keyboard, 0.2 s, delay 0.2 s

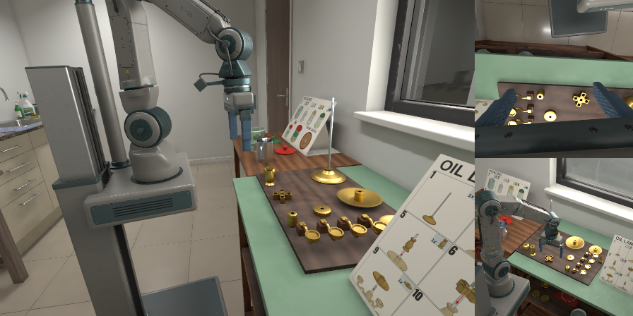R -3 161 614, 0 100 0, -26 0 96, 110. Base. Camera 422, -2 32 95, 100 6 0

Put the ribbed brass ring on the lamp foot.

B 6 0 -2.6
